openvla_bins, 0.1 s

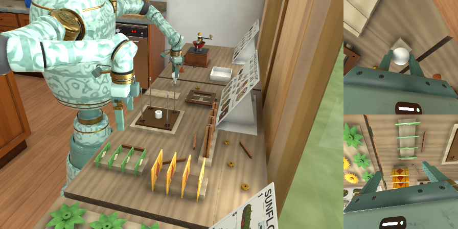R -145 4 818, -3 86 52, 10 -51 85, 110. L 21 -242 1579, -2 86 51, -26 -50 83, 43. Base. Camera 1468, 3 -86 -51

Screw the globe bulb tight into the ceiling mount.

128 128 128 128 128 128 255 128 117 121 128 128 128 94 128 128 128
